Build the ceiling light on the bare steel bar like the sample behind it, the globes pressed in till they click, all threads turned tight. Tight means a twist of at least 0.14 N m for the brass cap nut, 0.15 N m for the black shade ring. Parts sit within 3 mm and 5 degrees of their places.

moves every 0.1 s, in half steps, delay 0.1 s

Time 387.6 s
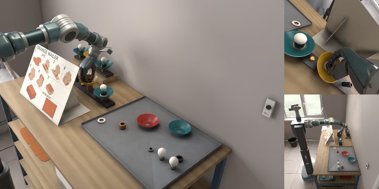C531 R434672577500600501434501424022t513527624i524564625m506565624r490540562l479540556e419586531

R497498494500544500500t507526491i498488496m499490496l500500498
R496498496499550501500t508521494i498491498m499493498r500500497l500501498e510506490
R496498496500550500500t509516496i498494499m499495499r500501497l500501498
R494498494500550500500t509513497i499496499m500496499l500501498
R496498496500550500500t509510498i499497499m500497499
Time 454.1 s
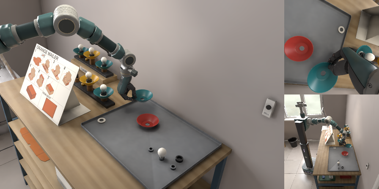C531 R498672533557579523427561471000t515542623i523552625m506552625r490543556l478541551e428569506

R436438552499528499500
R429436559499532499500
R423442565500536500500
R422452569501538501500
R421464571500538500500
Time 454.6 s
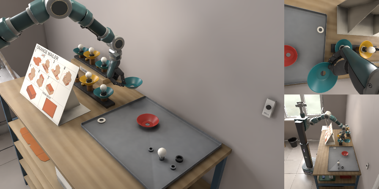C531 R482657547561579507422562490000t515542623i523552625m506552625r490543556l478541551e420553512

R419472569500538500500
R421478568500540500500
R421480568500540500500
R422486569500540500500
R421490568500538500500
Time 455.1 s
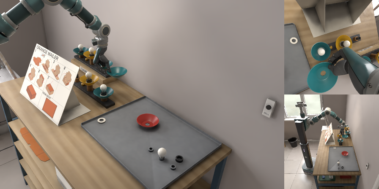C531 R461650565560579485424562518000t515542623i523552625m506552625r490543556l478541551e409545525

R422494566500538500500
R423496568501538499500
R423498568503540500500
R425498566501540501500
R423498565500538500500
